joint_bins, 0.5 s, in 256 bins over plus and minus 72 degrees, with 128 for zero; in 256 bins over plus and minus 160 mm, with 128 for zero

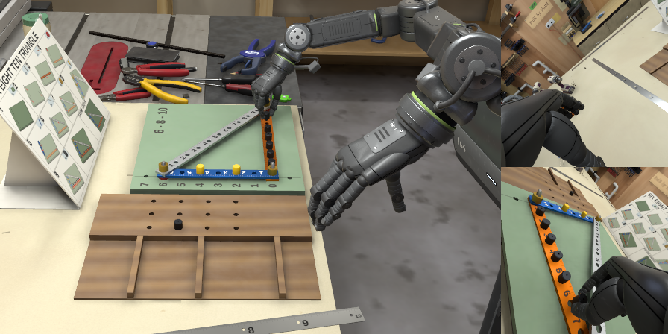R joints 111 103 -124 92 113 -49 -49, 392 -533 57, 0 0 -100, 89 45 0, 5, tips 13 27 104, 13 51 106, 6 38 53, -8 35 47, -18 34 43. L joints 163 63 -134 107 102 -76 36, 471 318 394, 0 0 -100, -100 0 0, 81, tips 13 10 103, 18 -89 104, 3 -90 105, -11 -90 102, -24 -88 86. Torso joints 773. Base. Camera 710 879 829, -16 -82 -54, -98 17 3

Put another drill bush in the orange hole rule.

127 128 127 129 128 130 128 0 128 128 128 128 128 128 128 128 128 128 128 128 128 128 128 128 128 128 128 128 128 128 255 128 128 128 128 128 128 128 128 128 128 128 128 128 128 128 128 128 128 128
